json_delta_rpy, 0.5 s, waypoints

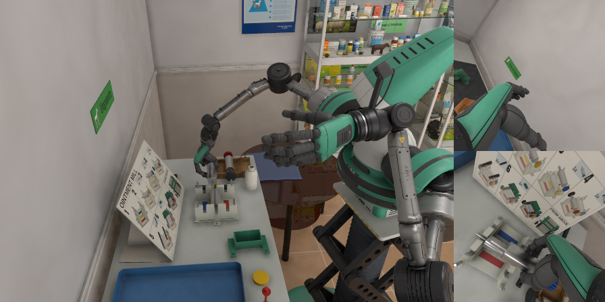R 467 -407 154, -44 9 -90, 87 -19 -45, 33, tips 15 23 124, 23 71 126, 6 71 125, -10 42 57, -22 41 52. L 459 194 672, 74 -66 -11, -66 -75 4, 96, tips 15 12 123, 21 -106 124, 4 -106 125, -13 -107 122, -28 -104 102. Base. Camera 708 724 986, -22 -82 -53, -96 27 -2

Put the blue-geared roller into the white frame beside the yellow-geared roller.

{"right": {"position": {"x": 45.8, "y": 46.1, "z": -34.8}, "rotation": {"roll": 2.8, "pitch": 11.1, "yaw": 0.3}, "grip": 0.19, "thumb": {"thumb_x": 2.5, "thumb_y": 27.6, "thumb_z": -8.8}, "index": {"index_x": -1.4, "index_y": -13.7, "index_z": -3.4}, "middle": {"middle_x": -0.1, "middle_y": -13.8, "middle_z": -4.4}, "ring": {"ring_x": 0.2, "ring_y": -0.1, "ring_z": 0.0}, "little": {"little_x": 0.7, "little_y": -0.5, "little_z": 0.3}}, "left": {"position": {"x": 0.1, "y": 0.5, "z": 0.0}, "rotation": {"roll": 0.0, "pitch": -0.1, "yaw": -0.1}}, "base": {"forward": 0.1, "left": 0.1, "turn_left": 0.0}}
